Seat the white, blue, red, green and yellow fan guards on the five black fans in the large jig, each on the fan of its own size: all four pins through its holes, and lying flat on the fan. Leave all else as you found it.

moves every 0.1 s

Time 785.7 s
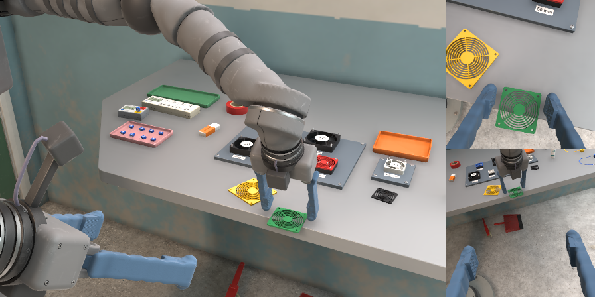C528 R475588357548558566581499442124e363572306 L527630437516591539593500462069e464546472

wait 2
L496503487500504500500
L492506477500507500500
L492508477500507500500
L496507488
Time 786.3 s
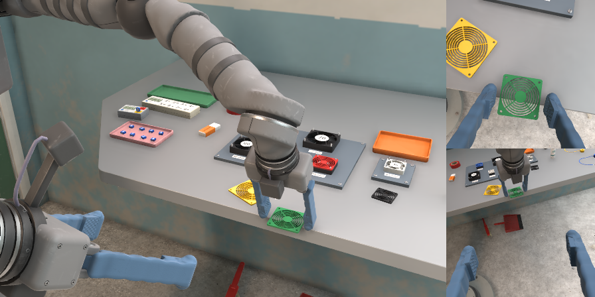C528 R475588357548558566581499442124e363572306 L525632431518591538590500457069e462547468

L499505497
L500503499
hold
hold
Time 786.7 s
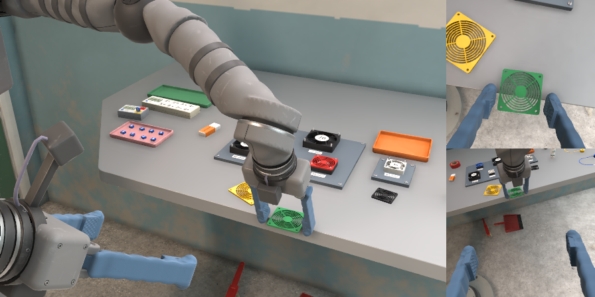C528 R475588357548558566581499442124e363572306 L524633430518591538590500456069e462548467

hold
L500500500500500500481
hold
hold
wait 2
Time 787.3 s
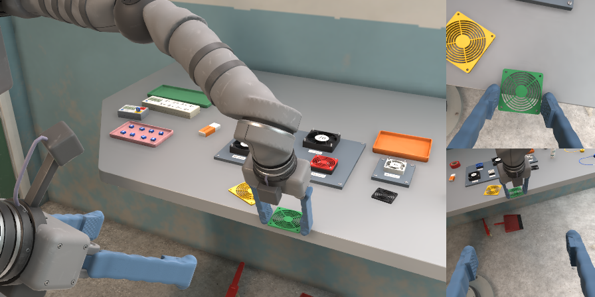C528 R475588357548558566581499442124e363572306 L524633430518591538590500456059e462549467

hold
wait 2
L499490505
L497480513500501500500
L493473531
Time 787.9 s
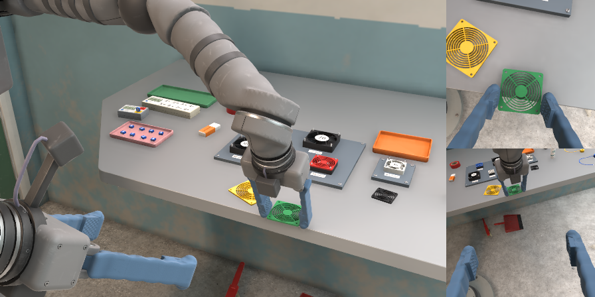C528 R475588357548558566581499442124e363572306 L524629433519591538589500455059e463545470

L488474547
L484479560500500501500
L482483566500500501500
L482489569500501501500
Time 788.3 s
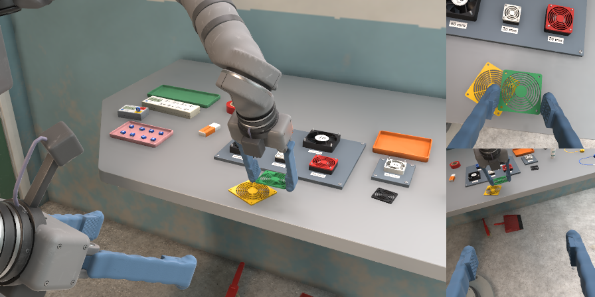C528 R475588357548558566581499442124e363572306 L519622452521591537589499454059e470531493

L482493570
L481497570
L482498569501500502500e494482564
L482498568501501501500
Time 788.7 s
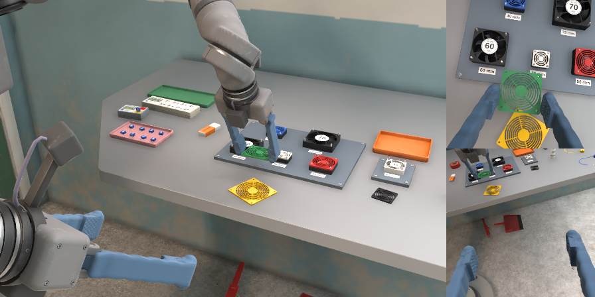C528 R475588357548558566581499442124e363572306 L513621476521591537588499453059e470524517

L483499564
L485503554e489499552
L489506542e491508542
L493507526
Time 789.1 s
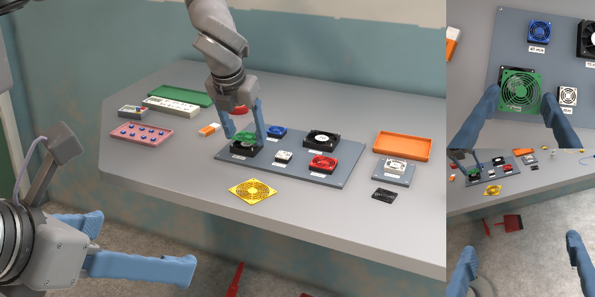C528 R475588357548558566581499442124e363572306 L508621494521591536588499452059e466522536

L497506512
L499504504
hold
hold
hold
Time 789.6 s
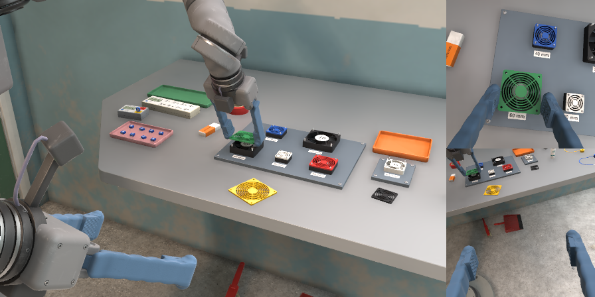C528 R475588357548558566581499442124e363572306 L508623496520591537588500452059e466524539

L500501500504500499500
L500502500507500497500
L501502499509500496500
L500502499509500495500
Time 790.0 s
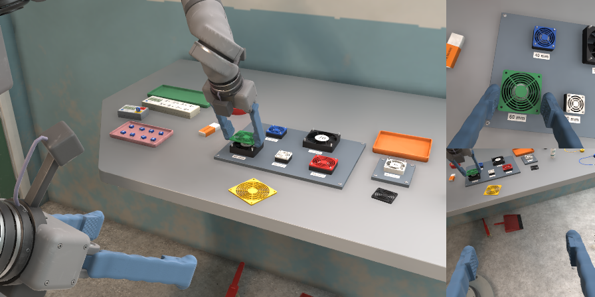C528 R475588357548558566581499442124e363572306 L508623496522588541588500452059e467523535

L500504500
L500506500
L500506500501501500500
hold
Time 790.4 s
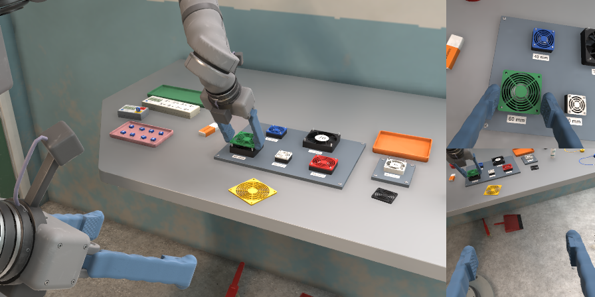C528 R475588357548558566581499442124e363572306 L508625495525585547588500452059e468524531

L500503500
hold
L500502500
L499501500
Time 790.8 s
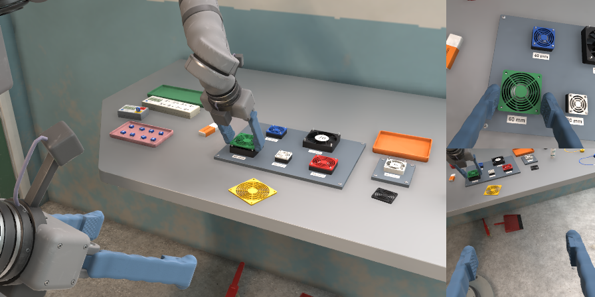C528 R475588357548558566581499442124e363572306 L508626495525585547588501452059e468524531

L499502500
hold
L500502500
L501502500
